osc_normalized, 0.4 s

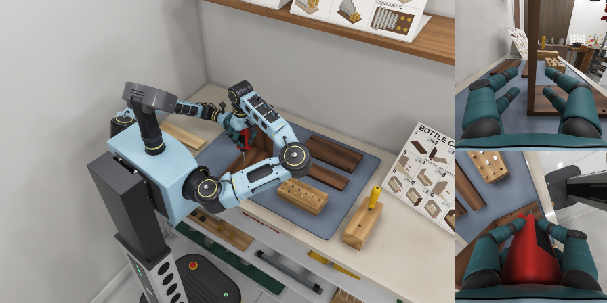R 363 -96 280, -1 1 -100, -96 28 1, 16, tips 21 -15 128, 19 17 129, -19 17 129, -19 -17 129. L 556 81 117, 14 -99 2, -99 -14 2, 40, tips 19 28 131, 19 -28 131, -19 -28 130, -19 28 131. Base. Camera -395 -849 1291, 47 53 -71, 69 -72 -8

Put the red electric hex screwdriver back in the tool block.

[0.108, -0.565, 0.211, 0.003, 0.006, -0.090, 0.99, 0.000, 0.000, 0.000, 0.000, 0.000, 0.000, 0.000, 0.000, 0.000, 0.000, 0.000, 0.000, 0.000, 0.000, 0.000, 0.000, 0.000, 0.000, 0.29, 0.000, 0.000, 0.000, 0.000, 0.000, 0.000, 0.000, 0.000, 0.000, 0.000, 0.000, 0.000, 0.000, 0.000, 0.000]
